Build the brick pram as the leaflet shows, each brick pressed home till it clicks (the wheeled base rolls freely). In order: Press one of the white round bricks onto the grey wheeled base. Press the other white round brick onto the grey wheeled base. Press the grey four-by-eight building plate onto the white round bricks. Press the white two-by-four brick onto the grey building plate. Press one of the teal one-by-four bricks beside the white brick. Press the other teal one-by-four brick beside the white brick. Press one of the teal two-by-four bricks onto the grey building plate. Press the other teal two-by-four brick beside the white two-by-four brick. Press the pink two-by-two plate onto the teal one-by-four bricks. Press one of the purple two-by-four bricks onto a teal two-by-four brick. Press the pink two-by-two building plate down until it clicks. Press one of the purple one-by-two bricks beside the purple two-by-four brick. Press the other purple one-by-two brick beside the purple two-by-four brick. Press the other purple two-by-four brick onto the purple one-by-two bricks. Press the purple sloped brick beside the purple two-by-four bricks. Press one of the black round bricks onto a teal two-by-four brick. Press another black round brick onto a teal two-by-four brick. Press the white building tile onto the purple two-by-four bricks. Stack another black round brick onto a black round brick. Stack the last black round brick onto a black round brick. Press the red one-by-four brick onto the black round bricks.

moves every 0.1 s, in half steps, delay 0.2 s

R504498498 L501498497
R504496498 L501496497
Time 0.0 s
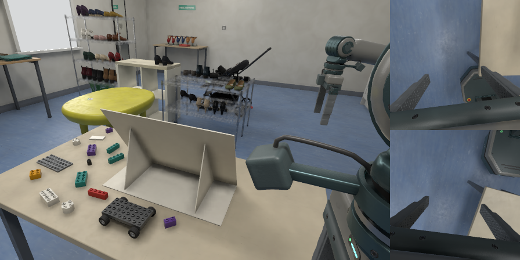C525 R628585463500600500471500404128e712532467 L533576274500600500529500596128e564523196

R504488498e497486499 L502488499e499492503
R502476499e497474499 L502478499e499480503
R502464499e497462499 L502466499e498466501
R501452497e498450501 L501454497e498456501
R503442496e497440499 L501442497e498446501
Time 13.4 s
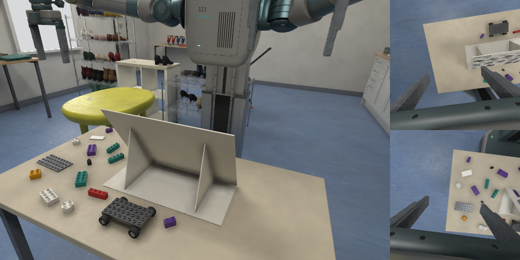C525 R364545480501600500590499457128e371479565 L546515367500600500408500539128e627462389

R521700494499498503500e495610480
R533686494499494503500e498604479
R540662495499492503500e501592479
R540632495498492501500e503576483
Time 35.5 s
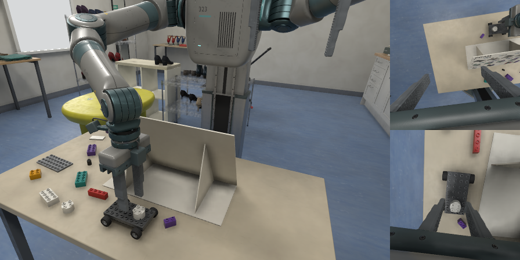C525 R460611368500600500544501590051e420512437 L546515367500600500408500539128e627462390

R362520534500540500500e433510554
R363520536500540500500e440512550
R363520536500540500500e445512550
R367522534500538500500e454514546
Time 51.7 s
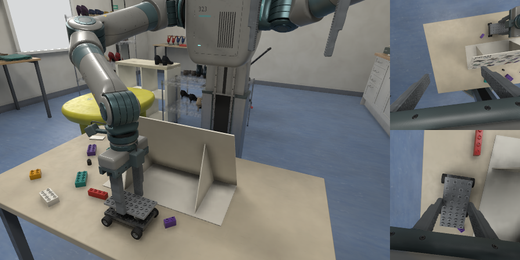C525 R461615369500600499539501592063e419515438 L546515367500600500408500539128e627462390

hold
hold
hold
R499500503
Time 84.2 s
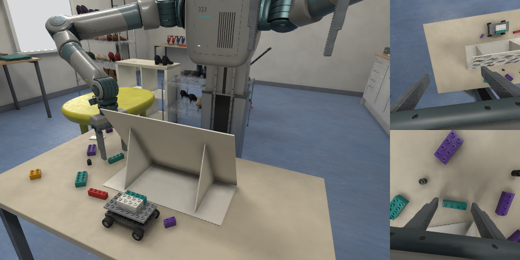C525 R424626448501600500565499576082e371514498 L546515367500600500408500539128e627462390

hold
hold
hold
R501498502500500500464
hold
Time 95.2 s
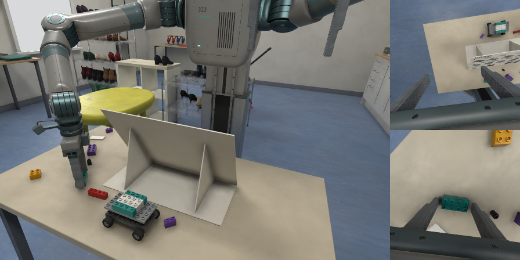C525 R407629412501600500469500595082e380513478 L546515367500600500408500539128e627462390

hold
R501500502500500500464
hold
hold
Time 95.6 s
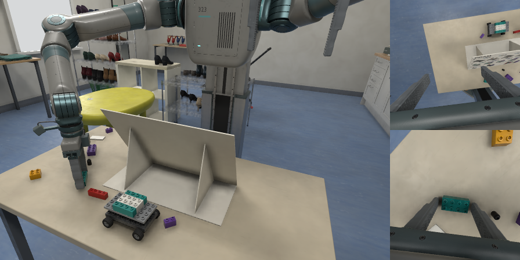C525 R407629412500600500470500595082e380514478 L546515367500600500408500539128e627462390

hold
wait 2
R508460489500504500500e503478487
R518424473500512500500e504460478
R535404442500522500500e515452459
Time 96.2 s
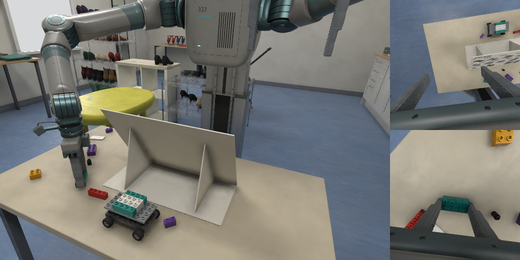C525 R407630412500600500470500595063e380514478 L546515367500600500408500539128e627462390

R550414417500532500500e535466433
R560432398500538500500e554480412
R566442388500542500500
R572448390500544500500
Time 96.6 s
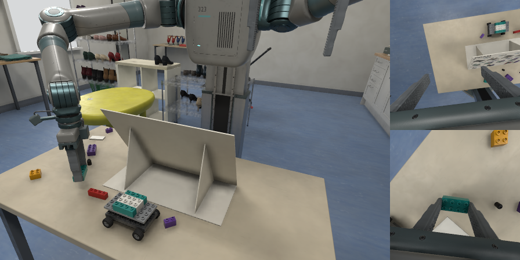C525 R411618405500600500479500598063e381508473 L546515368500600500408500539128e627462390

R579452395500544500500
R592452406498546501500
R604454418498546501500e581490416
R617458438498546501500e578486424
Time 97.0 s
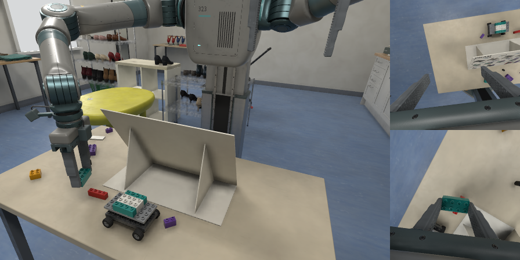C525 R420611390500600500499500600063e392506459 L546515367500600500408500539128e627462390

R623468455498544501500e576488432
R608492474500536500500
R584518484500526500500
R548530493499516498500
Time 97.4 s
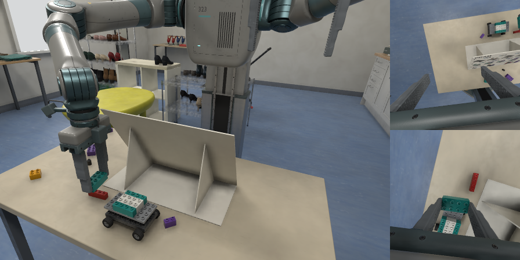C525 R439603376500600500527500596063e404503447 L546515367500600500408500539128e627462390

R524528499
R505516502
hold
R499500503500500500500
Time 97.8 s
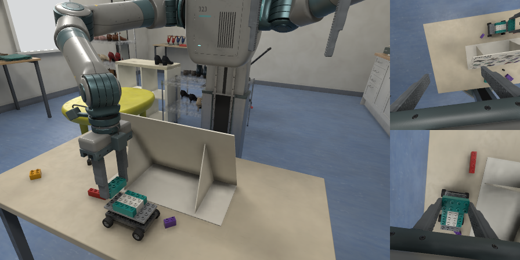C525 R450606374500600500538500592063e410506442 L546515367500600500408500539128e627462390

hold
hold
hold
hold
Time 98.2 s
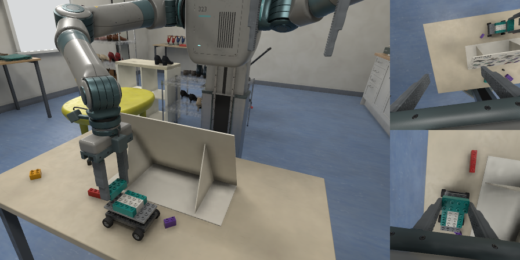C525 R450607374500600500539500592063e410507442 L546515367500600500408500539128e627462390

hold
R497498504
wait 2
R497512504
R497526504
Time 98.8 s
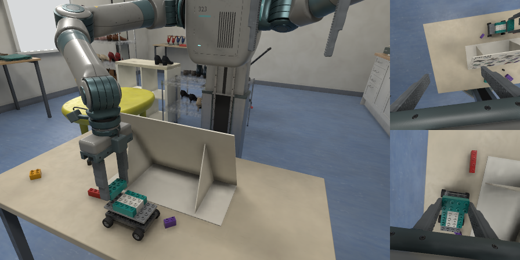C525 R450607374500600500539500592063e410507442 L546515367500600500408500539128e627462390

R499534503
R501532502500500500500
R503520501
R501512502
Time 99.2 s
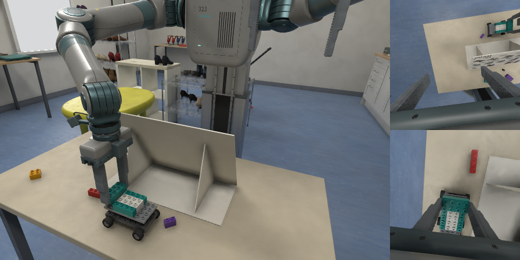C525 R450611374500600500539500592063e411509442 L546515367500600500408500539128e627462390

R500508504
R499506503
R499508503
R499508503
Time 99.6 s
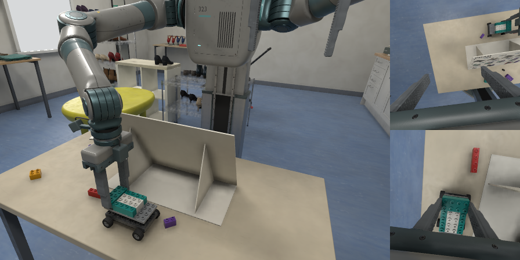C525 R450614374500600500539500592063e412511442 L546515367500600500408500539128e627462390

R499512503
R497516504
R497520504
R497524504
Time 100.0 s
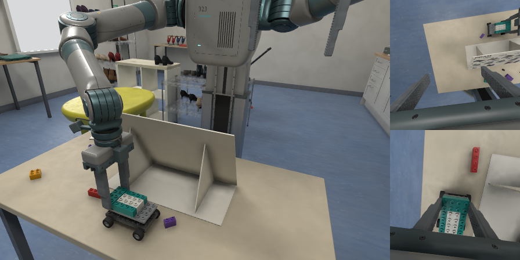C525 R451614374500600500539500592063e412512442 L546515367500600500408500539128e627462390

hold
hold
R496518504
hold
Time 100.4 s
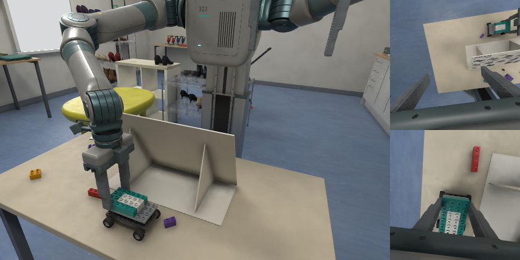C525 R451615373500600500539500592063e413513442 L546515367500600500408500539128e627462390

hold
hold
R497508504e504500498
R499500503
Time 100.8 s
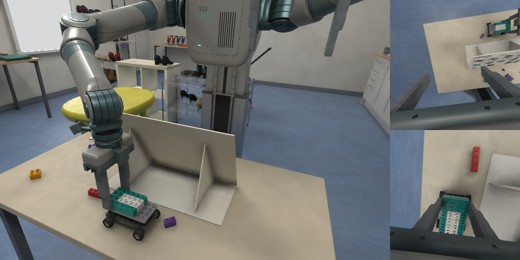C525 R451615374500600500539500592063e413513442 L546515367500600500408500539128e627462390

R499496503
R499496503500500500511
hold
R500496504
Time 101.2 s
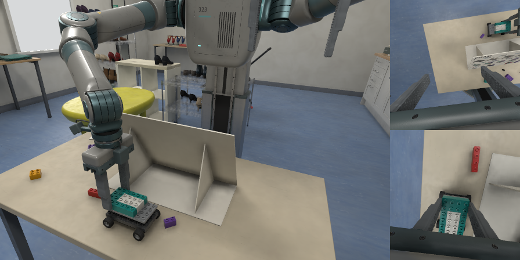C525 R451615373500600500539500592063e413512442 L546515367500600500408500539128e627462390

hold
R501494502
R499478503
R499456503
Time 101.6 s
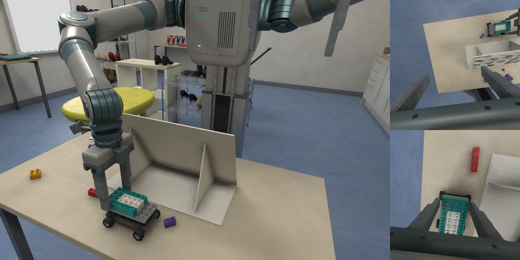C525 R451615374500600500539500592074e413512442 L546515367500600500408500539128e627462390

R499418503
R499386503500502500508e481432503
R499360503e479416504
R499352503500504500500e482412505
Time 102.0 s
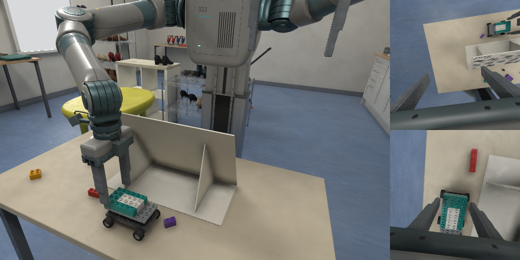C525 R451608374500600500539500592074e411509442 L546515367500600500408500539128e627462390

R500350504500504500500e486414507 Le494502496
R500350504500506500500e488416508
R505350509e493414508
R513354516502506499500
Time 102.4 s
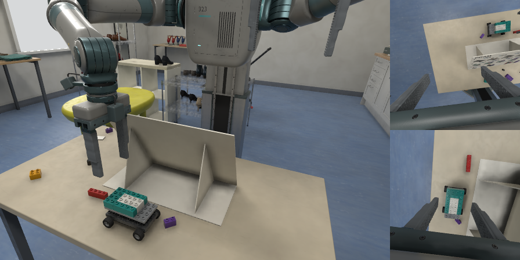C525 R451585374500600499541501591082e407495443 L546515367500600500408500539128e627462390

R531368538502506499500
R551388561502508499500
R572418585500508500500
R585444601e496452513
